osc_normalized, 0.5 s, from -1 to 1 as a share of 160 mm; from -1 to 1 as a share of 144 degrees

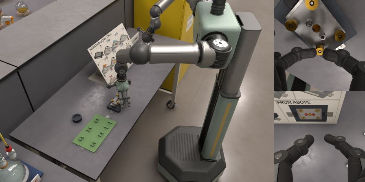R 452 -374 142, 42 -16 -89, -36 -93 0, 17, tips 0 -18 145, 23 103 129, 0 16 146, -23 102 130. L 539 78 50, 0 -1 -100, 34 -94 0, 8, tips 0 14 129, 23 -79 145, 0 -12 131, -23 -78 145. Base. Camera 368 1210 1146, 5 -74 -67, -100 -7 0

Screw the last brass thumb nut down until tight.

[0.000, 0.000, 0.000, 0.000, 0.000, 0.000, 0.73, 0.000, 0.000, 0.000, 0.000, 0.000, 0.000, 0.000, 0.000, 0.000, 0.000, 0.000, 0.000, -0.002, -0.011, 0.101, 0.001, 0.001, 0.011, 0.80, 0.000, 0.060, 0.026, 0.000, 0.000, 0.000, 0.000, -0.087, 0.039, 0.000, 0.000, 0.000, 0.000, 0.000, 0.000]
